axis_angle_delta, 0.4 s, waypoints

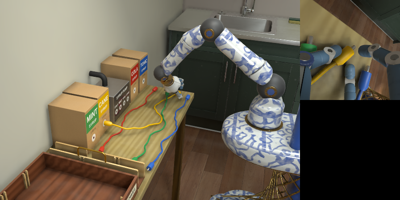R 485 -239 26, -22 -70 -68, -97 8 23, 31, tips 0 -24 147, 20 12 146, -20 11 146. Camera 213 1365 838, 23 -85 -47, -96 -27 2

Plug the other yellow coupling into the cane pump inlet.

position: 0.5 0.3 -0.4; rotation: -0.01 0.17 -0.98 2.5; gripper: 2.4; thumb: 0.0 0.1 0.0; index: -0.5 -0.3 0.0; middle: 0.5 -0.3 0.0
